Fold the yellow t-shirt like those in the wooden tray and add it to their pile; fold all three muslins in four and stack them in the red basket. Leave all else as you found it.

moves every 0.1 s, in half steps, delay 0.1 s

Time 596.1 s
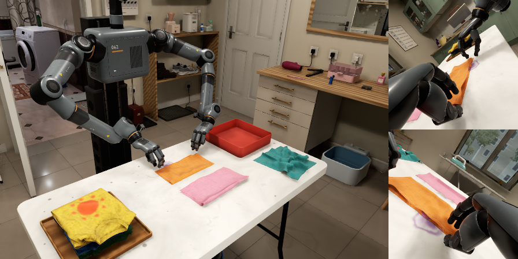C525 R466670528534593486573465442022t516528623i525566625m506566625r487541567e364586516 L509670566483592464533539586023t517473623i525434625m506434624r487459566e521584674

R486472508504484512500 L496472504514508490500
R486464506504484512500t500498500m500502500 L494464504516508490500t500501500i500499500m500499500
R488460504504484512500i500501500 L494460502516508490500t500501500
R490462502504482512500t500498500i500502500m500502500 L498462500516508492500t500502500i500498500m500498500
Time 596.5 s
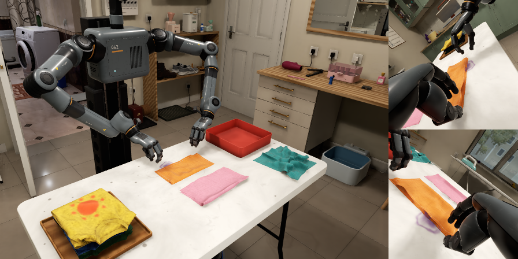C525 R463664529527596492582473450025t516526624i525567625m506568625r487541567e361578514 L508663568488596476541527587025t516474623i525433625m506433624r487459566e525573670

R492464496502480510500 L500464500512508494500
R492468492500478508500t501498500i500502500m500502500e490450494 L502466498508510496500t500502500i500498500m500498500
R490470490500476508500 L502470496506510498500
R490468488500474508500t500498500i500502500m500502500 L504470494506510498500t500502500i500498500m500498500
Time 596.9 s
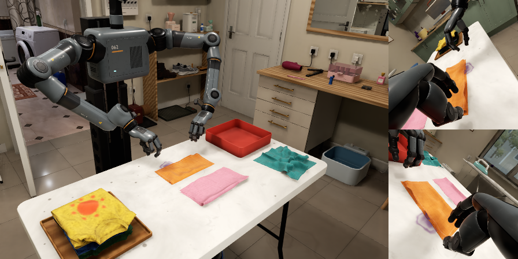C525 R461656528521598497591479464029t517524623i526570625m506570625r487541567e358568512 L509656568491598484548518586029t516475623i526431625m506431624r487459566e527560664

R488468488500474506500 L506468492506510496500
R488470488500476506500 L506470490504508496500
R492482492500486504500 L504482492
L502494498502502500500
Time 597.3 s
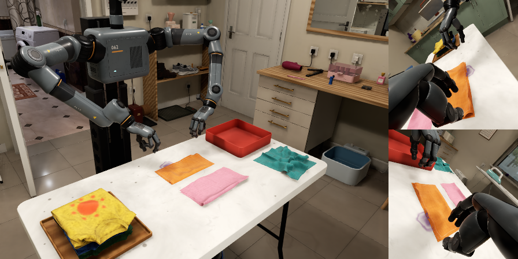C525 R458650526517599499597483480032t517523623i526571625m506571625r487541567e355558513 L510650566493599488553514584032t516477623i526429625m506429624r487459566e527551660

hold
hold
R508500502498488502500t500498500i500502500m500502500 L500500482502504500500t500503500i500498500m500498500
R514500506496474504500 L503500464502508500500i500497500m500497500
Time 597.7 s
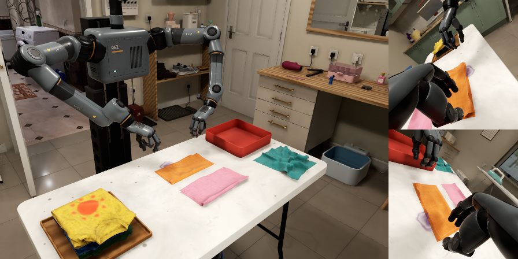C525 R458650526516599500597484482033t517523623i526571625m506571625r487541567e355557513 L510650566493599489554513583032t516477623i526429625m506429624r487459566e527550659

R518500506496470504500t500496500i500503500m500504500 L503500454504510498500t500504500i500496500m500496500
R520500508496470502500t500498500m500502500 L503500456504510498500i500498500m500498500
R524500508494470502500t500496500i500504500m500504500 L501498456504510498500t501504500i500497500m500497500
R524500510494470504500t500498500i500502500m500501500 L499498458502508498500
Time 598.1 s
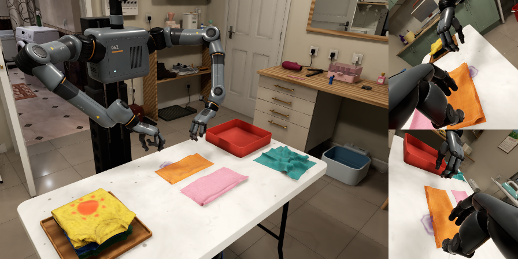C525 R463650528514599499599486504039t516519623i526574625m506575625r487541567e360555511 L511650557493599492560511579039t516481623i526425625m506425624r487459566e526550648

R526498510496470504500t500495500i500504500m500504500 L499498456502508498500t500504500i500496500m500496500
R530500510496470502500t500498500i500501500m500501500 L499500454504508498500t500502500i500498500m500498500
R534502513494468502500t500496500i500504500m500504500 L497504450504508500500t500504500i500496500m500496500
R538506513494468502500t500498500i500502500m500502500 L497508448502508500500t500502500i500498500m500498500
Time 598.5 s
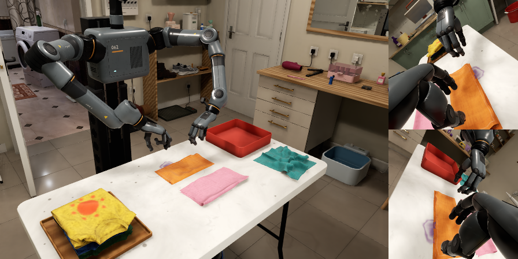C525 R469650530512599498596489527046t516516623i526578625m506578625r487541567e369553510 L510650547493600495565508576046t517484623i526422625m506422625r487459566e524551637

R544510515494468504500t500495500i500504500m500504500 L497510444502508498500t500504500i500496500m500496500
R550514517494468504500t500498500i500502500m500502500 L495514442502506498500t500502500i500498500m500498500
R552518517494468502500t500496500i500504500m500504500 L493520444504506498500t500504500i500496500m500496500
R548522515494468502500t500498500i500502500m500502500 L493522450504508498500t500502500i500498500m500498500
